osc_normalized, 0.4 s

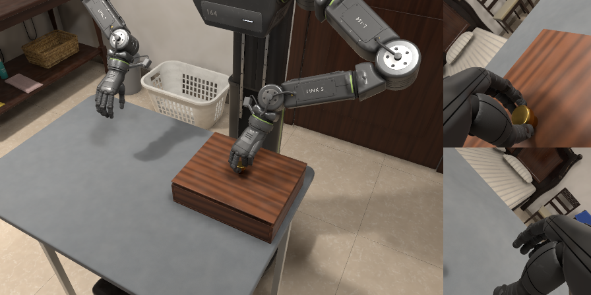R 411 -238 152, 17 3 -99, 97 17 17, 53, tips 12 6 105, 18 72 105, 3 72 105, -11 72 102, -24 74 92. L 402 182 112, 0 -1 -100, -97 25 0, 19, tips 13 -24 104, 20 -56 105, 5 -56 105, -8 -35 47, -18 -35 43. Base. Camera 1095 508 848, -66 -37 -66, -49 87 0

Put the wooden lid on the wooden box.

[0.000, 0.000, 0.000, 0.000, 0.000, 0.000, -0.31, 0.000, 0.000, 0.000, 0.000, 0.000, 0.000, 0.000, 0.000, 0.000, 0.000, 0.000, 0.000, 0.000, 0.000, 0.000, 0.001, -0.001, -0.025, -0.010, -0.003, -0.001, 0.89, 0.000, 0.000, 0.000, 0.000, 0.000, 0.000, 0.000, 0.000, 0.000, 0.000, 0.000, 0.000, 0.000, 0.000, 0.000, 0.000, 0.000, 0.000]
